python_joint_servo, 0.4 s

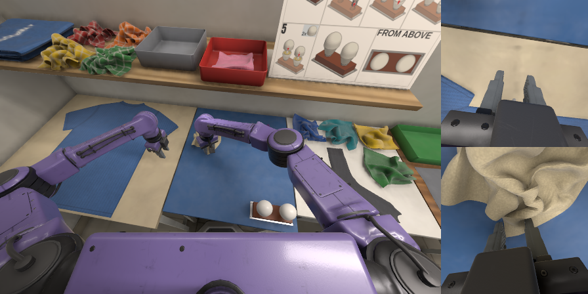R joints 78 -7 72 50 -66 -83 53, 538 62 13, 0 -2 -100, 48 -88 2, 32. L joints 64 60 102 105 -75 -100 -27, 483 275 81, 0 0 -100, -98 19 0, 34. Torso joints 753. Base. Head 0 57. Camera 120 0 695, 54 0 -84, 0 -100 0
right.servo_j([1.353, -0.117, 1.260, 0.866, -1.151, -1.456, 0.934])
right.gripper.move(0.032)
left.servo_j([1.111, 1.053, 1.785, 1.828, -1.304, -1.737, -0.466])
left.gripper.move(0.034)
torso.move(0.753)
base.move(0.000, 0.000, 0.000)
head.move(0.000, 1.001)

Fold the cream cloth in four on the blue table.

right.servo_j([1.349, -0.113, 1.254, 0.862, -1.160, -1.441, 0.924])
right.gripper.move(0.026)
left.servo_j([1.111, 1.050, 1.785, 1.824, -1.303, -1.738, -0.467])
head.move(0.002, 1.002)
